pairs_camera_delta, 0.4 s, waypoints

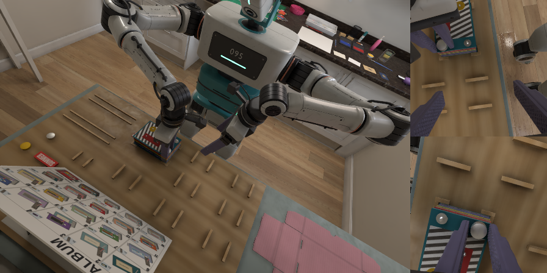R -134 47 706, -23 58 79, -35 70 -62, 31. L 28 9 665, -51 37 78, 46 -65 60, 109. Camera 684, 23 -58 -78

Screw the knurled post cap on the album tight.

R: position x=+0 y=+0 z=+0 rotation rx=+11.7 ry=-29.8 rz=-40.7 | L: position x=+0 y=+0 z=+0
